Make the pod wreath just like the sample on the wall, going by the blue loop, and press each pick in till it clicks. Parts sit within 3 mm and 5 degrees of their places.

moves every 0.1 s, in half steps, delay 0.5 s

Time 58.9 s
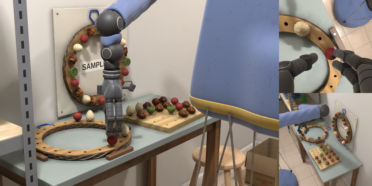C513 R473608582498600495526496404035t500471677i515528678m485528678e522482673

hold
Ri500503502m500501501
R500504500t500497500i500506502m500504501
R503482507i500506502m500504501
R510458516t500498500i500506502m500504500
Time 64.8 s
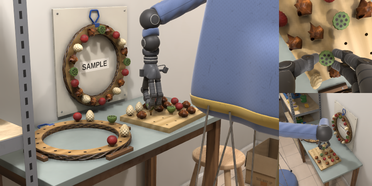C513 R511610668501600497541497409026t500475676i515524678m485524678e599475708

R395482459
R384494453e383502473
R380496452e382500467
R380496450502500502500e388506464
R380498450e393510461
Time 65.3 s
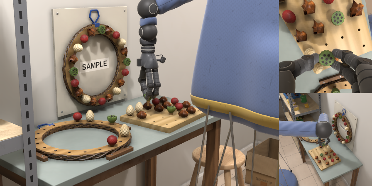C513 R506598667501600497541497409026t500475676i515524678m485524678e596468706

R380498452501500504500e394512455
R380496452e398512451
R380496452e399510445
R380498452
R380498452501500504500
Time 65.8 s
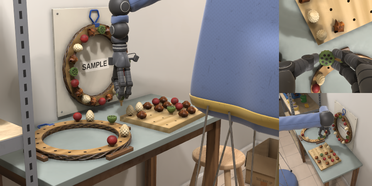C513 R476596656501600497541497409026t500475676i515524678m485524678e566468699

R382498453
R386496455
R401500460e418512428
R418506467
R445520479
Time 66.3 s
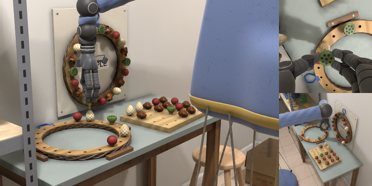C513 R444596644500600497541497409026t500475676i515524678m485524678e537470684

R470530487
R491522494
R498506498
hold
hold
